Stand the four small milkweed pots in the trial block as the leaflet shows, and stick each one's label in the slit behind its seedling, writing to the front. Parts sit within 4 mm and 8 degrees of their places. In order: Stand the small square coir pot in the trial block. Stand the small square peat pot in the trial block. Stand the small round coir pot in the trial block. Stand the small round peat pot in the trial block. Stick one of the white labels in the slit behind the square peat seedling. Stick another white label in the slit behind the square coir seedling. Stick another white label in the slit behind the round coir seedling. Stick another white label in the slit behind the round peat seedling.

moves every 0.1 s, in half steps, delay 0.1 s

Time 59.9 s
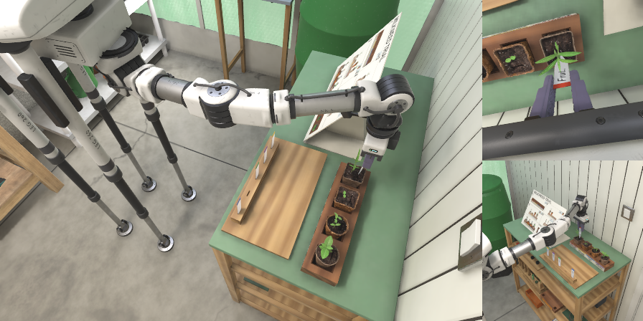C555 R577665363508600496545500589021e484622379

R498516499501502498500
R497520501501502498500
R499522502
R498522499501500498500
R500520500
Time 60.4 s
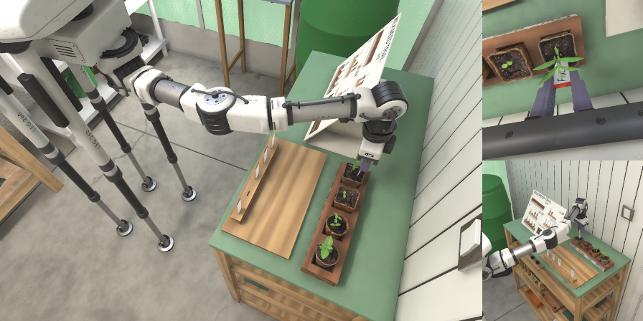C555 R576671363510599496546499589021e482625376

R500518500
R502512501
R500508500
R500506500
hold
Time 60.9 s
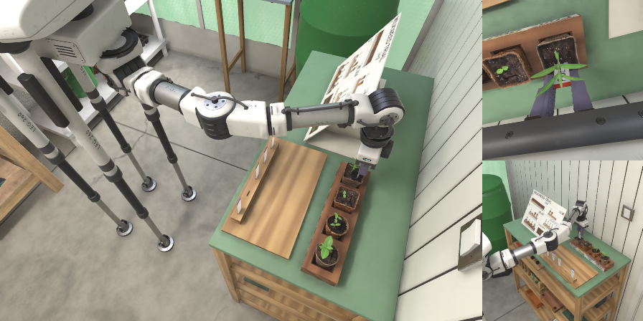C555 R576674363510599497546499589021e481627375

R500500500
hold
hold
R500500500498500499511
hold
R500500500500500500500
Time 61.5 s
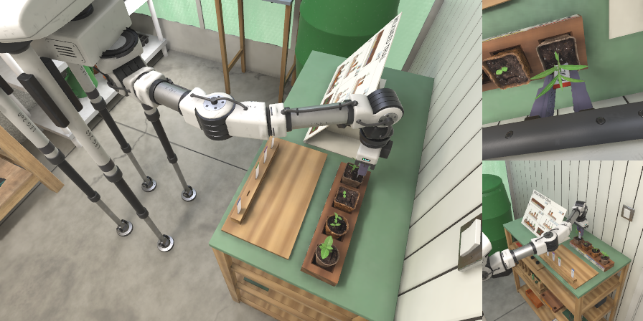C555 R576674363510599496546499589021e481627375

hold
R500500500
hold
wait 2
R498468499
R495436502500498500500
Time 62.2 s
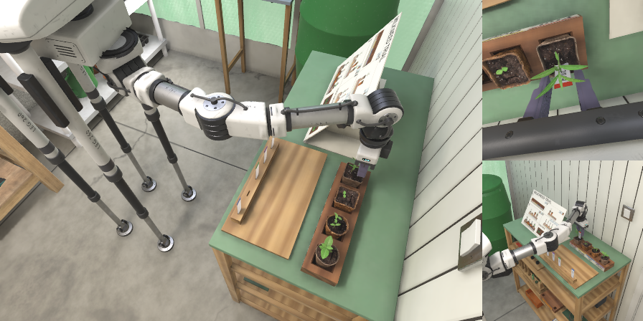C555 R576674363510599496546499589032e481626375

R485418508501486503500
R475426515501472507500e495458506
R464448518502458510500e487466494
R458472522503448512500
R454490522502444514500
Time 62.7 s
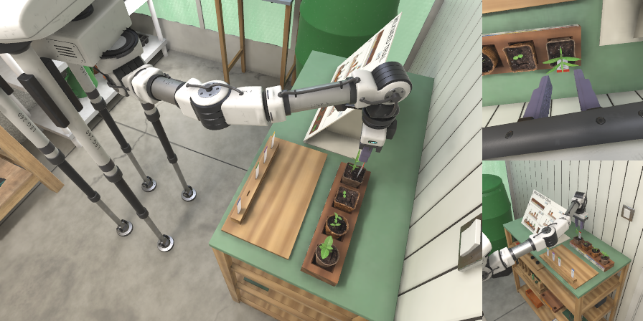C555 R569656367504600499519500598032e479618374

R456498523501444516500
R454502522499444515500
R454502522498442514500e486494482
R455502520496442513500e482492482
R455500520496444513500e480478486
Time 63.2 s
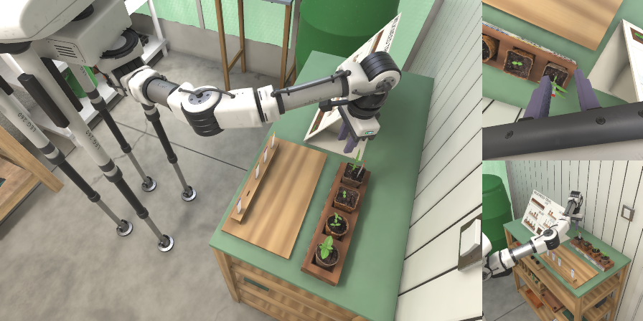C555 R558656373493600497473501596032e474617369

R455502520495444515500e478472490
R456502518491444514500e479476488
R458502518492444512500e478486485
R458502518490444511500
R458502518489444508500
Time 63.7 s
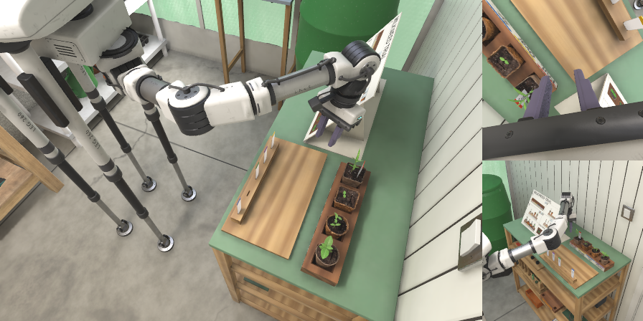C555 R547657378485598485429500570032e468612365

R460502518489444508500
R461500517488444507500e472484484
R463500518486444506500e471480486
R461500517487444505500e468480484
R462500519488444503500e465486481
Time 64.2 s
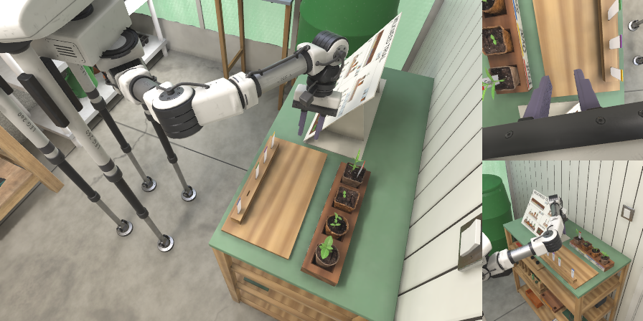C555 R537657382491594467403500526032e461608361

R464500518487444500500e462484482
R466500519485444499500e460484481
R465502521486444498500e459488480
R465502521487444496500e459504476
R465500521487444496500e456512472
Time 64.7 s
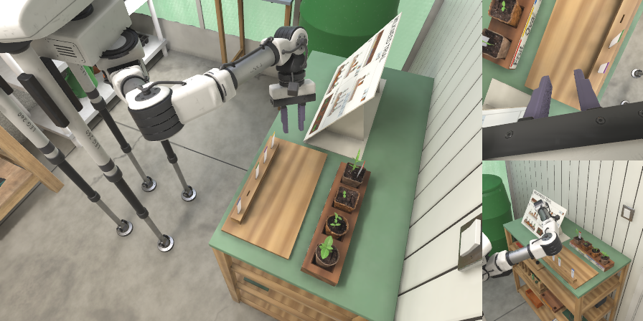C555 R528658388512589455403500475032e450605356

R467500522487444494500e451510472
R466500524488444492500e444504473
R466500524488444492500e440506473
R468500525491446491500e437512474
R471502524492450489500e436518476
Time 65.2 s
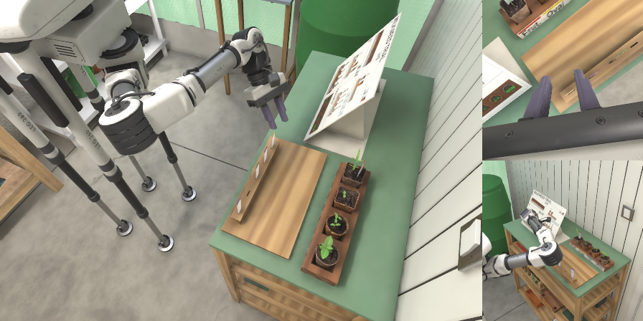C555 R519658394540582459428500430032e436607349

R473504523494456490500
R478508518495464493500
R484522515498476495500
R489534508499486497500
R496526505
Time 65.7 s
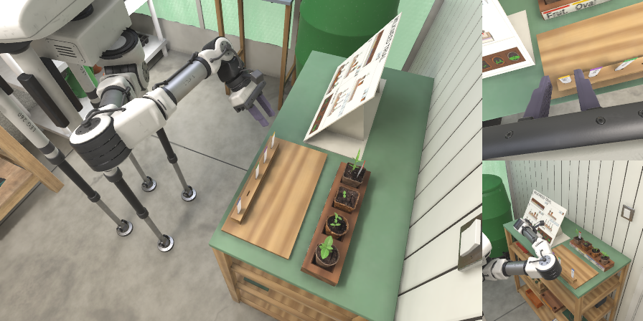C555 R513661399557577471454500411032e425614344

R497510501500498500500
hold
hold
R510520498
R519542493500498500500
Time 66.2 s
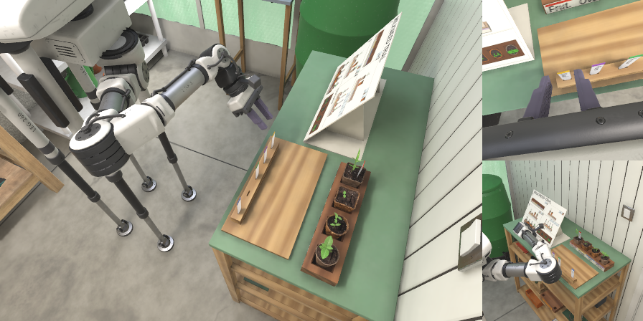C555 R513664399558577471456500410032e425615344

R524558492
R522558491
R520548492
R514534494
R506518496
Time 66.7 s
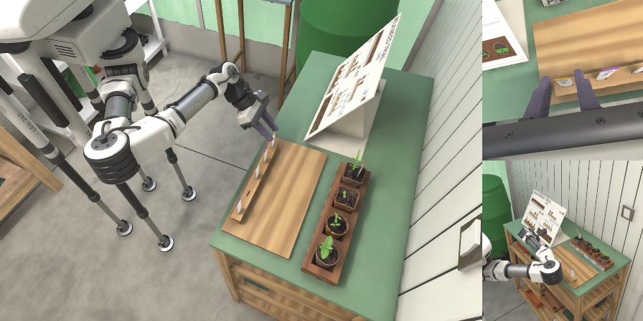C555 R518677397558577472457499410032e429622343

hold
hold
R500500500
R500500500500500500486
hold
R500500500
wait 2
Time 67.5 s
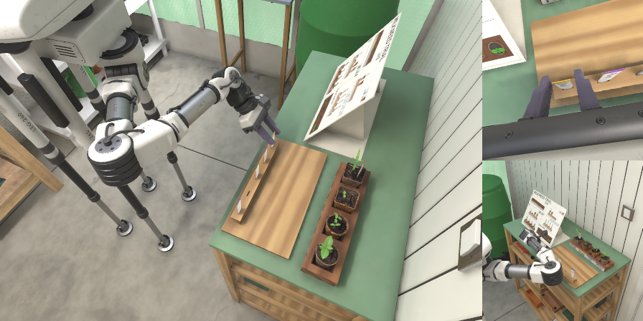C555 R519679396558577472457499410031e429623343

hold
R500496500
R500474500
R502448496
R513430486
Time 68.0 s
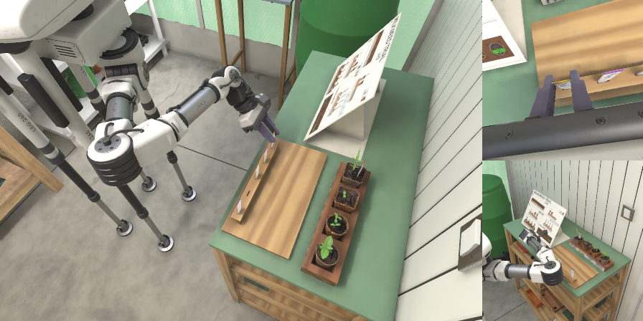C555 R519675396558577472457500410022e428620343

R528428469e484464506
R549444448e488476503
R567460430e496494500
R577476419501502498500e505508498
R579486418e515510501
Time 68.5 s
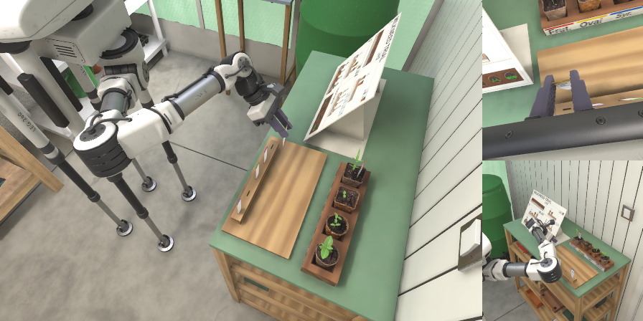C555 R530661384557577472456500410022e427616344

R579494418
R579496418
R580498417
R579498418500502500500
R576500421e546512511
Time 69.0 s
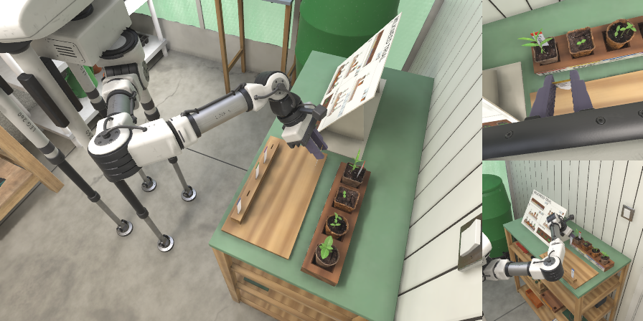C555 R550659362557577472456500410022e435620345

R571500426e545508513
R562504437e539508512
R551512449
R534522467
R519528483
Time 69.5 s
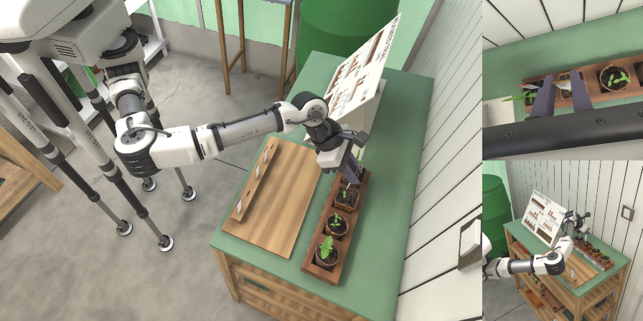C555 R567660345557577472455500411022e445623348

R507520495
hold
hold
hold
R501500498
R500498496
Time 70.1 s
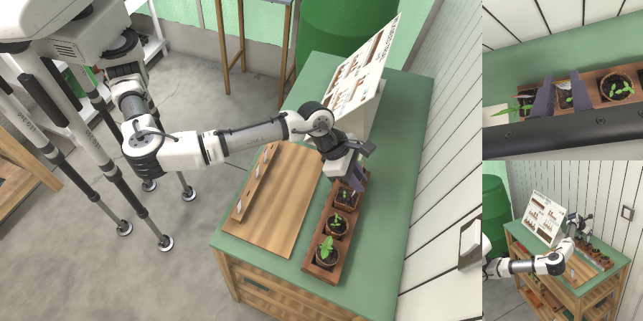C555 R568663344557577471455500411022e445624348

R500500496
R499504497
R500506500
R500506500
R500506500
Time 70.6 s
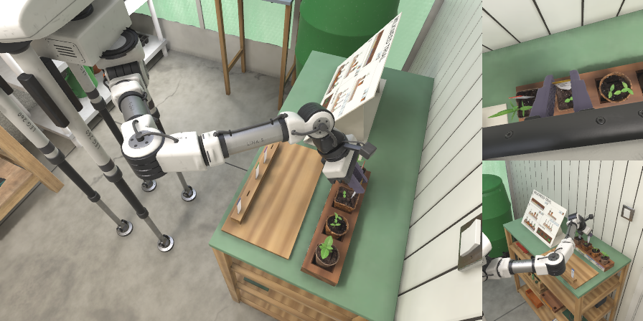C555 R568664343557577471455500411022e445625348

R500506500
R500506500
R500506500
R500508500
R500500500
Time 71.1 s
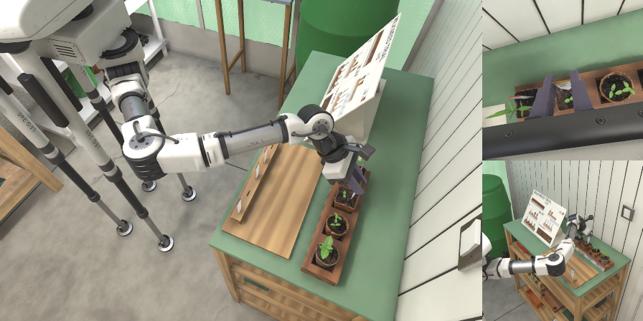C555 R568665343558576471455500411022e445626347

R500500500500500500500
hold
hold
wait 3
R503500499
R503500499501502498500
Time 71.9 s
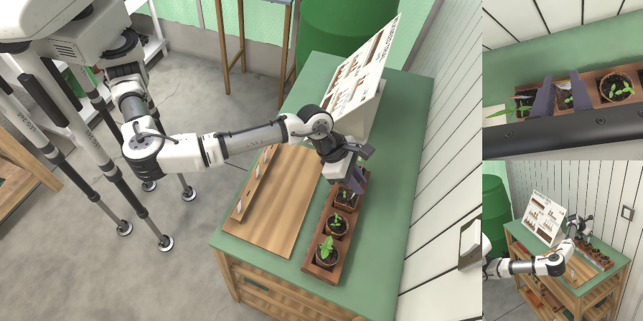C555 R568665343558576471455500411022e445626347

R503500499
hold
hold
hold
R501500498
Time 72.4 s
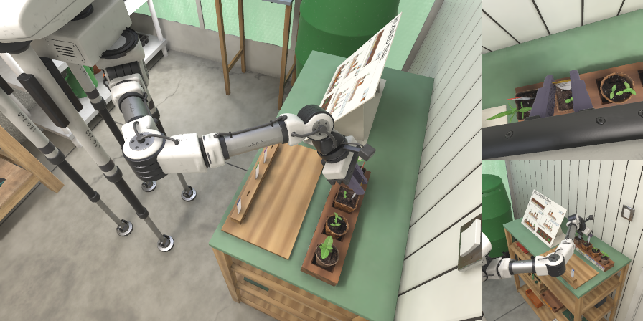C555 R568665343558576471454501411022e445626347

hold
hold
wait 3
R499500502
hold
hold
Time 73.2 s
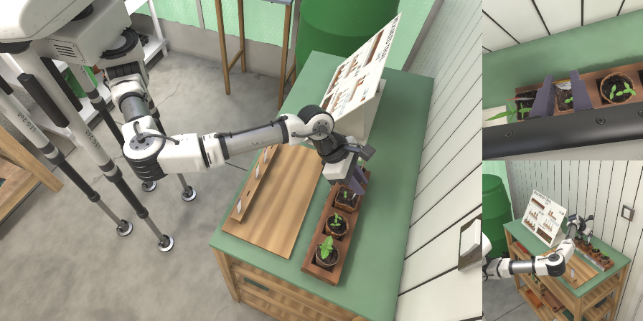C555 R568665343558576471454501411022e445626347

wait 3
R500498500
R500496500
hold
hold
R500502500
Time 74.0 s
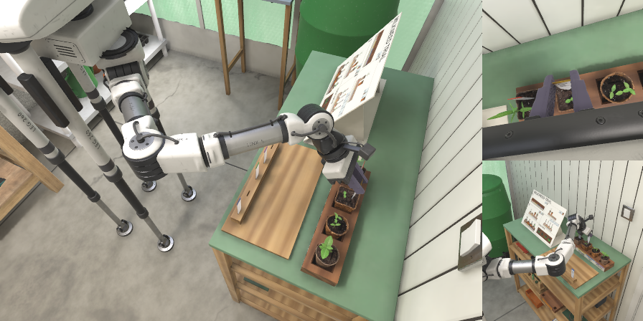C555 R568664343558576471454501411022e445626347

R500504500
R500506500
R500506500
R500508500
R500500500
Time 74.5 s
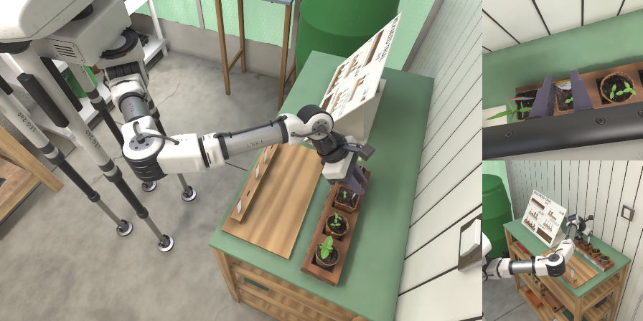C555 R568665343558576471454501411022e445626347

hold
hold
R500500500
hold
hold
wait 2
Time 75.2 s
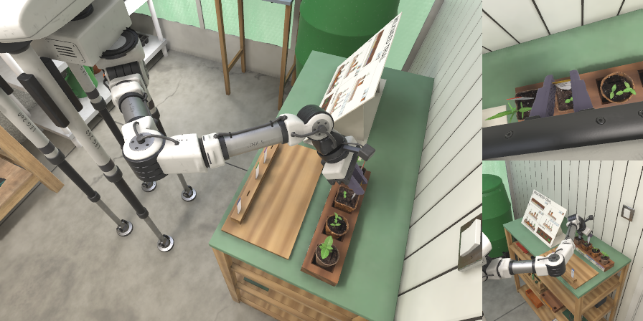C555 R568665343558576471454501411022e445626347

R500500500498500499500
hold
R501500498
hold
hold
R502500501
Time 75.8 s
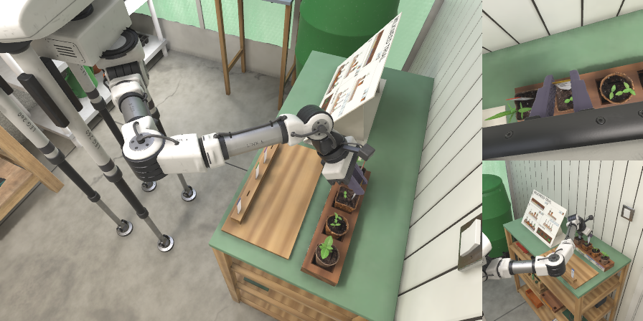C555 R568665343558576470454500411022e445626347

hold
hold
hold
R500502500
R500504500
R500506500
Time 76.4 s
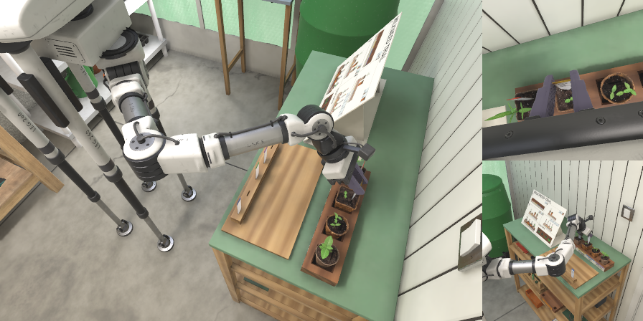C555 R568665343558576470454500411022e445626347

R500506500
R500508500
R497508501
R497510501
R499510502
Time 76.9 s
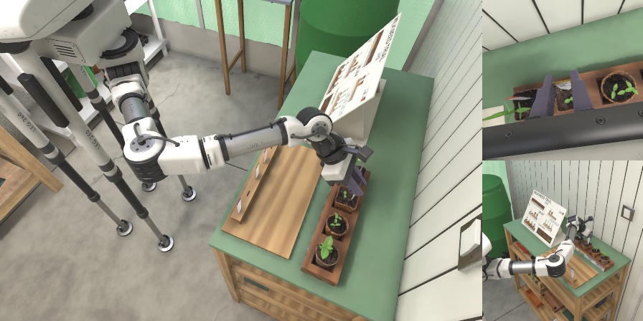C555 R568667343558576470454500411022e445627347

R500512500
R500512500
R500512500
R500512500
R500514500
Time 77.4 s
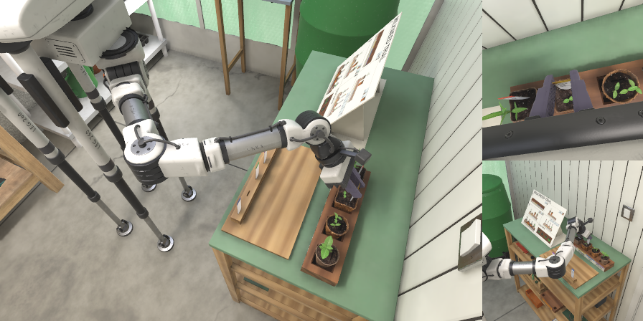C555 R568670343558576470454500411022e445629347

R500512500
R500512500
R500512500
R500512500
R500508500
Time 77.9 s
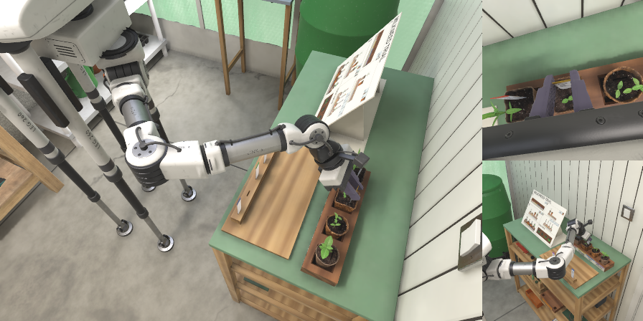C555 R568673343558576470454500411022e445631347

R500506500
R500504500
hold
hold
R500502500500500500510
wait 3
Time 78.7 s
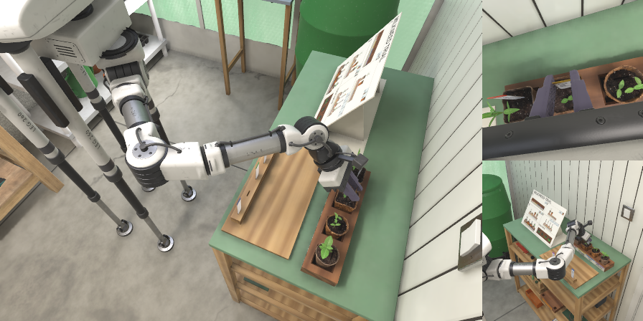C555 R568674343558575470454500411022e445631347

hold
hold
hold
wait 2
Re498512499
Re502534496
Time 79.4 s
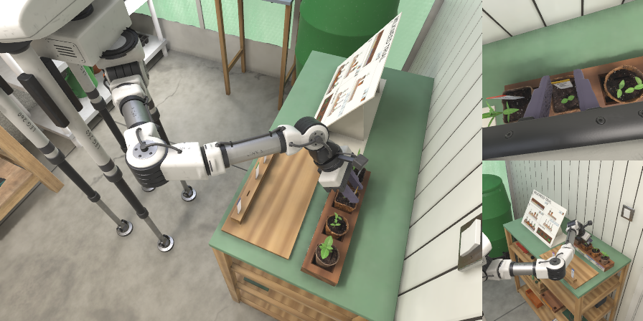C555 R568674343558576470454500411032e445632347

R500500500e501540498
R494482504e495522496
R483456507
R462434510499500497500
R441430512
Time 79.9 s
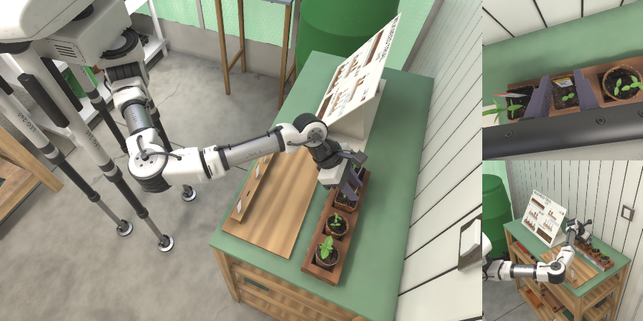C555 R564667345559575470455500411032e442635345

R417444507497500496500
R394464502495500493500e397492475
R379482497495500491500e374504477
R376492495496498489500e363516485
R376500494496498489500e364522496
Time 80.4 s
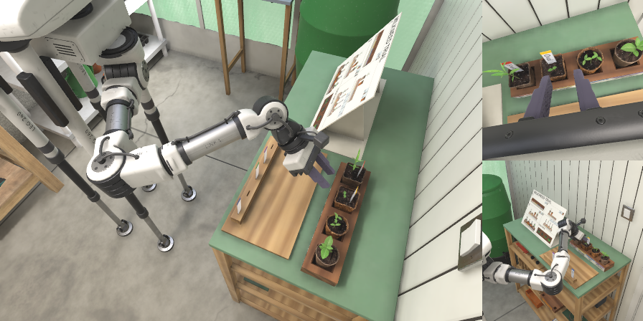C555 R540658346563571468455500411032e414634340

R376502494495498491500
R375504493495500491500
R375504493494500490500
R379504493495500491500
R387504494495498491500
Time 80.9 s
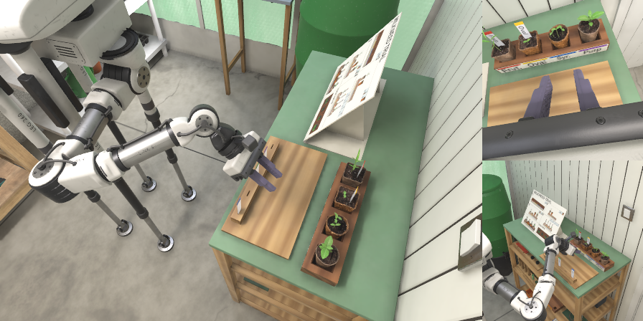C555 R508658344569563465455499411032e378642346

R402508495497498492500
R418514496497498492500
R442524496e430530553
R465532499499500497500e455524538
R484528501e479516521
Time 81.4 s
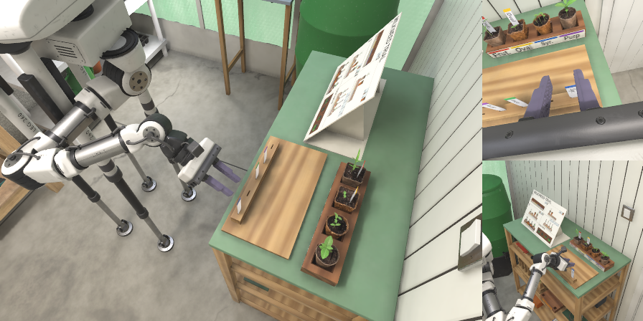C555 R486662343574558464456500410032e355652360

Re494510508
hold
hold
R503504499
R510522494
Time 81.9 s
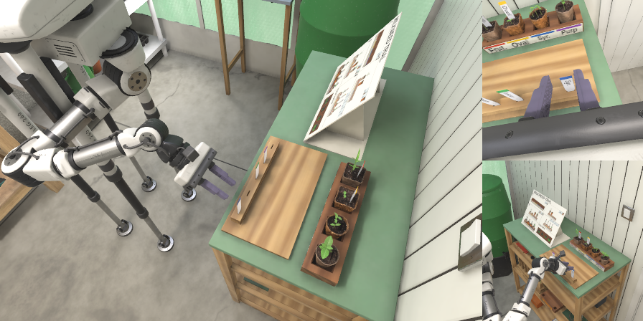C555 R485665344574557464456500410032e354653361

R519540489
R527550486
R529552485
R526544488
R518532491
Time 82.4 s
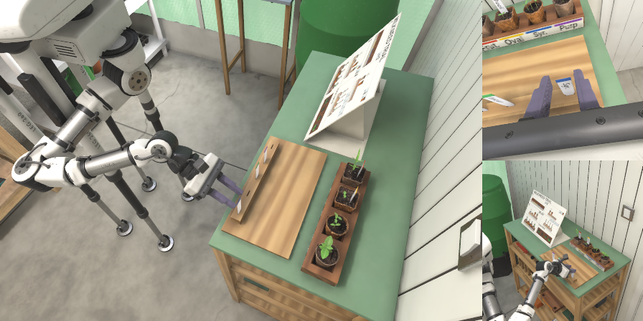C555 R491677340574558464456500410032e360661359

R511516496
hold
hold
hold
R500500500500500500487
hold
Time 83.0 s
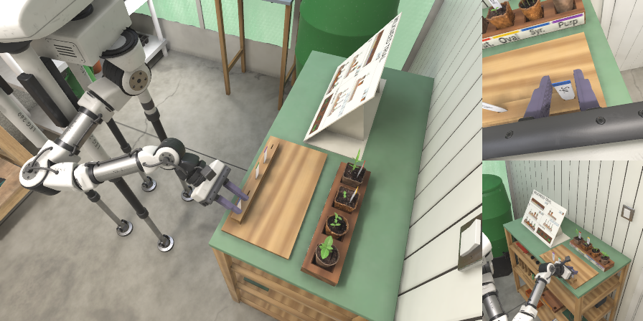C555 R493679340574558464456500410032e361662359

hold
hold
R500486500
R498462499
R497436501
